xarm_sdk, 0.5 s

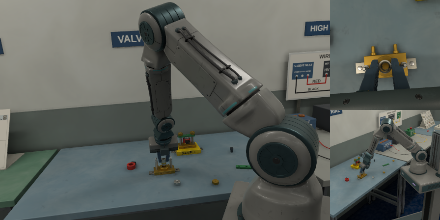R 492 -317 62, 24 -39 -89, -85 -53 0, 20. Base. Camera 74 470 489, 44 -87 -24, -90 -44 -6
arm.set_servo_cartesian([491.9, -317.2, 61.8, 179.8, -27.5, -57.8])
arm.set_gripper_position(158)
base.move(0.0, 0.0, 0.0)

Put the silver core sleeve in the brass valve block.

arm.set_servo_cartesian([492.1, -317.1, 51.6, 179.8, -27.5, -57.8])
arm.set_gripper_position(94)
base.move(-0.1, 0.0, 0.0)
